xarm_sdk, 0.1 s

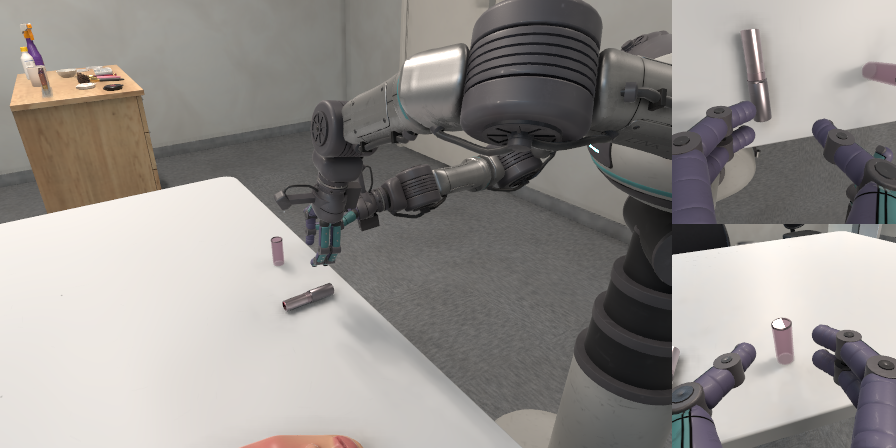R 482 22 63, 84 52 -16, 53 -85 0, 30, tips 0 -21 96, 8 20 97, -8 20 97. L 448 124 76, 27 -7 -96, 58 -78 22, 30, tips 0 21 96, 8 -20 97, -8 -20 97. Camera 278 620 384, 24 -85 -46, -96 -26 -3
right.set_servo_cartesian([482.3, 21.5, 63.5, -179.3, -81.1, 31.2])
right.set_gripper_position(303)
right.move_thumb(0.0, -20.8, 96.3)
right.move_index(7.6, 20.1, 97.1)
right.move_middle(-7.6, 20.1, 97.1)
left.set_servo_cartesian([448.4, 123.9, 75.9, 166.8, -9.9, 38.8])
left.set_gripper_position(304)
left.move_thumb(0.0, 20.9, 96.2)
left.move_index(7.6, -20.0, 96.9)
left.move_middle(-7.6, -20.4, 96.9)

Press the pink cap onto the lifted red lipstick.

right.set_servo_cartesian([486.9, 25.8, 59.1, -179.3, -81.1, 30.7])
right.set_gripper_position(299)
right.move_thumb(0.0, -20.5, 96.4)
right.move_index(7.6, 20.0, 97.3)
right.move_middle(-7.6, 20.0, 97.3)
left.set_servo_cartesian([446.2, 129.9, 72.3, 170.3, 3.8, 43.1])
left.set_gripper_position(306)
left.move_thumb(0.0, 20.4, 96.2)
left.move_index(7.6, -19.7, 96.9)
left.move_middle(-7.6, -20.4, 96.8)
